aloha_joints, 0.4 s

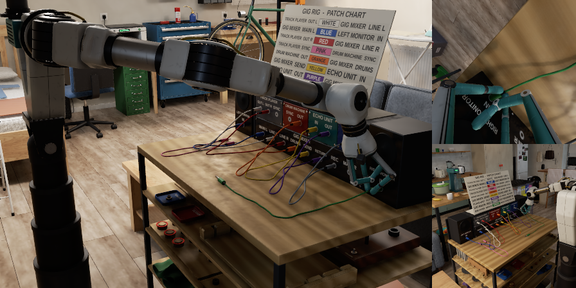R joints 83 54 -103 64 88 -52 -98, 716 -554 16, 33 -3 -94, -32 94 -14, 27, tips 0 -8 175, -38 -22 123, -5 6 172. Torso joints 416. Base. Camera -212 -1421 569, 45 84 -31, 88 -48 -2
[1.441, 0.950, -1.790, 1.110, 1.543, -0.911, -1.715, 0.16, 0.000, -0.008, 0.175, -0.038, -0.022, 0.123, -0.005, 0.006, 0.172, 0.416, 0.000, 0.000, 0.000]

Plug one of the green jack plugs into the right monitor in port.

[1.442, 0.957, -1.789, 1.125, 1.536, -0.910, -1.708, 0.14, 0.000, -0.008, 0.175, -0.037, -0.022, 0.123, -0.004, 0.002, 0.171, 0.416, 0.000, 0.000, 0.000]
